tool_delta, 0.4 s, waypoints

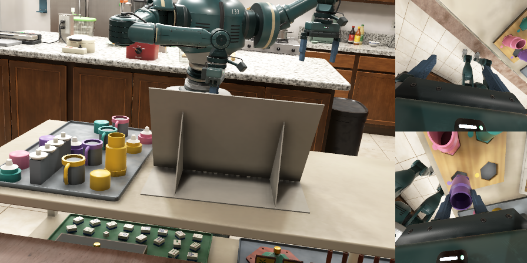R 78 343 1448, -1 100 0, -18 0 -98, 44. L 430 184 1576, 0 100 0, -96 0 -29, 110. Base. Camera 494, 2 29 96, 100 -8 0

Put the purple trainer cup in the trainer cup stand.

R504496512500500500490 L500500500 B500500500
